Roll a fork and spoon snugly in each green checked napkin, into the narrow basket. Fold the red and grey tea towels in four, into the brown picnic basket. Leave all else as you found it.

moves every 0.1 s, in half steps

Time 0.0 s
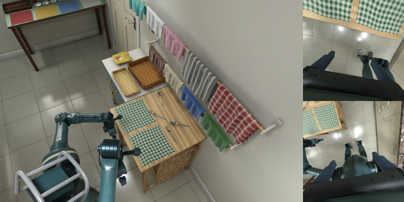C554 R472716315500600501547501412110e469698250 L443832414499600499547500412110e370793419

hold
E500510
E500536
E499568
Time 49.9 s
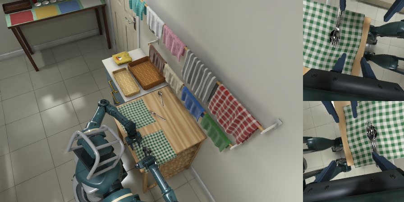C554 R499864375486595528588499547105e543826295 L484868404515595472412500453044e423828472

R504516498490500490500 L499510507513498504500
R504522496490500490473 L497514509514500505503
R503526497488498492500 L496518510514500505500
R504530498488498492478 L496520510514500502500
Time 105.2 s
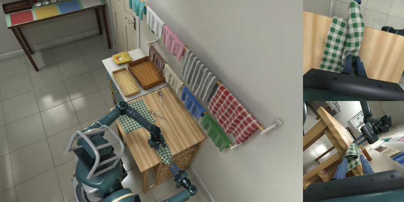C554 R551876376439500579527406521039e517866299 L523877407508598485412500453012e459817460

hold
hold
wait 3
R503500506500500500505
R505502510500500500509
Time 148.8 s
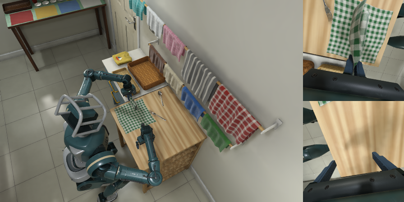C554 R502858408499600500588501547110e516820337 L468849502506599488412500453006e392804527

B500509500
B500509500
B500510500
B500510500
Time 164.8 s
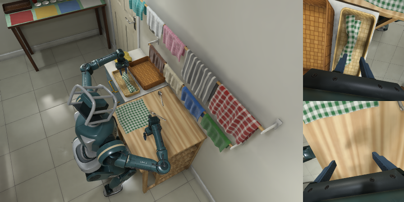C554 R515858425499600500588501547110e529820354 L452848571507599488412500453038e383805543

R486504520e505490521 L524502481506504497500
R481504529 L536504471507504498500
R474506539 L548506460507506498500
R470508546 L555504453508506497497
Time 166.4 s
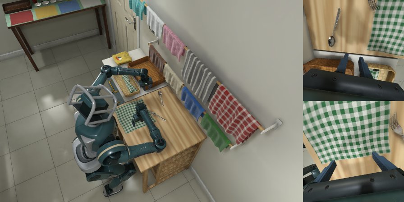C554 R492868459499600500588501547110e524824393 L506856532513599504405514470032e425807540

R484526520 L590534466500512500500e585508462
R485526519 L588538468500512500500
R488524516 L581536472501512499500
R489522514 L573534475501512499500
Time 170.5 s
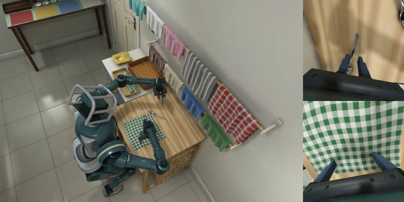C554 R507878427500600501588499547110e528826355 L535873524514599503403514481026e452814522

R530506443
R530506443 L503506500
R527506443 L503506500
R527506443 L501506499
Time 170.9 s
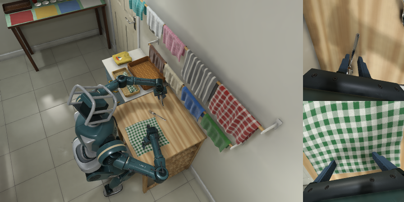C554 R513878416500600501588499547110e525824341 L535874524514599503403514481026e453815522

R527506446 L501504501
R525506447 L501506501
R526506450 L501506501
R524506451 L501506499
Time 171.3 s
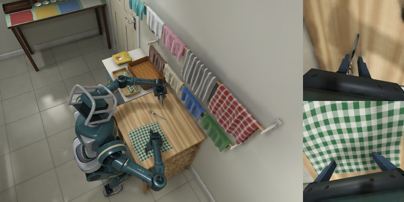C554 R519878405500600501588499547110e521821330 L535875524514599503403514481026e453815522

R523506453 L501504499
R521506454 L503504500
R520506458 L501504501
R519506463 L501506499
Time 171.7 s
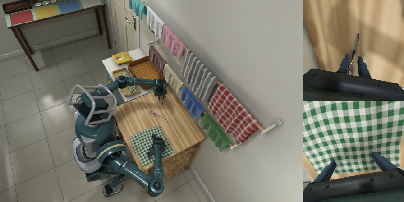C554 R523877397500600501588499547110e516818322 L536876524514599503403514481026e453816521

R515506467 L501506499
R513506471 L501506499
R512506473 L500506500
R511506474 L500506500
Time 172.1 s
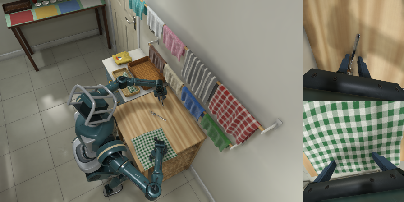C554 R526877391500600501588499547110e513817317 L536878524514599503403514481026e453816521

R509506476 L501506501
R509506479 L501506501
R508506483
R505506489 L500504500
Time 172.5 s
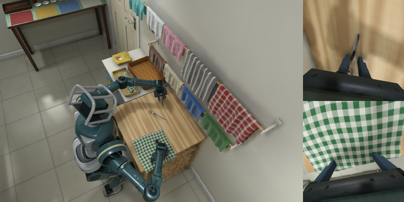C554 R528877387500600501588499547110e511816315 L536879524514599503403514481026e454817521

hold
hold
hold
hold
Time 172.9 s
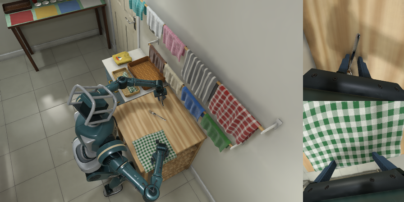C554 R529877387500600501588499547110e511816314 L536879525514599503403514481026e454817521

hold
R500502494 L501500499500500500495
R500496494
R501484496 L501500499500500500495
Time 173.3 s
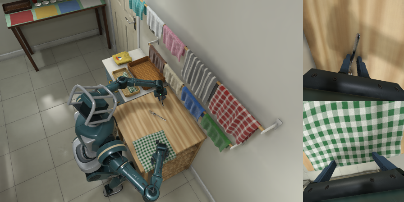C554 R529877386500600500588500547110e510815314 L536879524514599503403514481021e454817521

R501474499 L500500500500500500495
R501470499 L501500501500500500497
R503468494 L501500501500500500495
R507462484507500504500 L501502499500500500495
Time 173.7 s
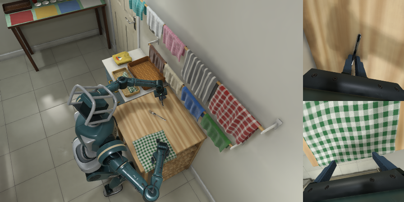C554 R529871385500600500588500547110e510814313 L536879524514599503403514481011e454817520

R512458470513500507500 L500502500500500500497
R517456450517500508500
R522456436517500508500 L500500500500500500497
R526460429517502508500
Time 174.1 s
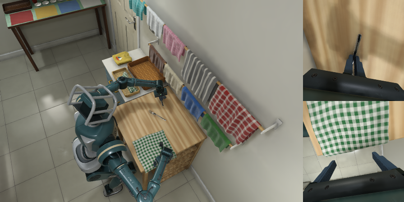C554 R531863378495599509588500547110e500808304 L536879524514599503403514481007e454817520

R526468429516502509495
R524480431514500508500
R522490436511500505495
R521496437511500505495
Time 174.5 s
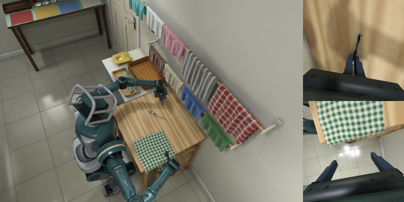C554 R537857363489597521588500547102e490804297 L536879524514599503403514481006e454817520

R520496441510500507495
R516498454510500507495
R510498469509500505495 L500502500
R505500486506500503495
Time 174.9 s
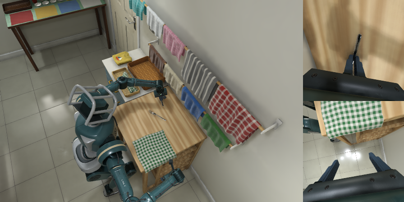C554 R541856352484594529588500547091e486803296 L536879524514599503403514481006e454817520

R501500496501500501495
R500500500500500500495
R500500500500500500495
R500500500500500500495
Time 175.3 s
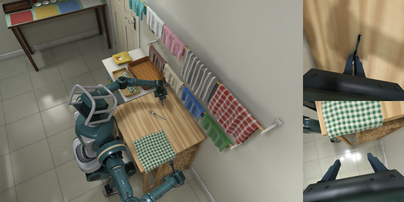C554 R541856351484594530588500547081e486803296 L536879524514599503403514481006e454817520

R500500500500500500495
R500500500500500500495 L500498500
R500500500500500500495 L499492499
R500500500500500500495 L499484499
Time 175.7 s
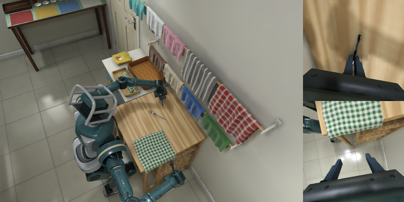C554 R541856351484594530588500547071e486803296 L536879524514599503403514481006e454817521

R500500500500500500495 L497480497
R500500500500500500495 L494478492
R500500500500500500495 L492478482
R500500500500500500495 L489476468
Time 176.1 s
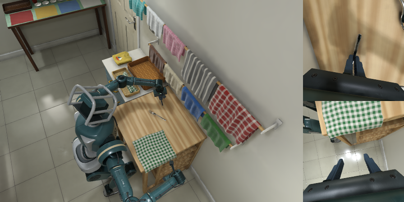C554 R541856351484594530588500547061e486803296 L535874522514599503403514481006e452815522

L486474451e492482512
L483474437
L481476430
L481478424
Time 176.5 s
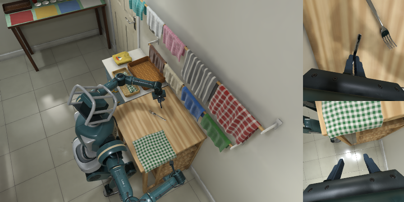C554 R541856351484594531588500547060e486803296 L531869510514599503403514481006e450812525

L481480418
L482484417
L485490420
L485496423499498501500
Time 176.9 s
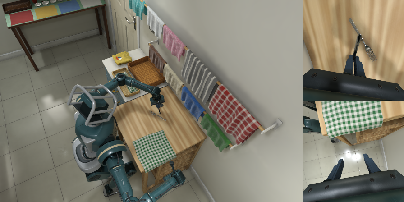C554 R541856351484594530588500547060e486803296 L528865493514599503403514481006e452811523

L485498428499496501500e518492484
L485500423500494500500
R500500500 L488500420500494500500
L488500414499494499500
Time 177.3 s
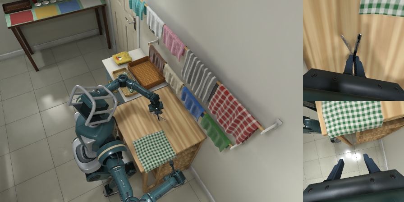C554 R541856351484594530588500547060e486804296 L524865477514599504404514477006e456810519

L486502413499494499500
L485502408500494500500
L485502406499494501500
L486500404499494501500
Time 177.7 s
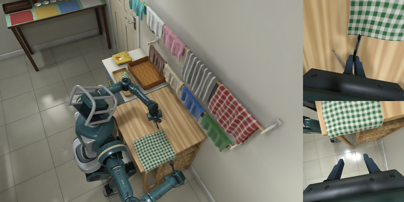C554 R541856351484594530588500547060e486804296 L522865460514599504405514473006e463811511

L486500407500492500500
L488502406500492500500
L488502406500494500500e532494434
L489502407500494500500
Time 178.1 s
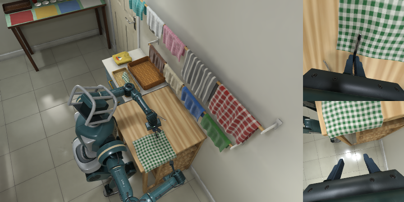C554 R541856351484594530588500547060e486803296 L519866440513599505406514468006e470811498

L491500411500494500500
L489502413499494501500
L491500414499494499500
L492502418499494499500
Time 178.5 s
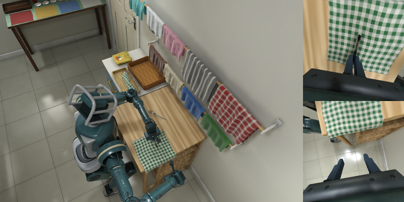C554 R541856351484594530588500547060e486803296 L517866421513599505408514464006e475811483

L492502421500494500500
L494502428500492500500
L496502446e504492449
L498502473e502490474
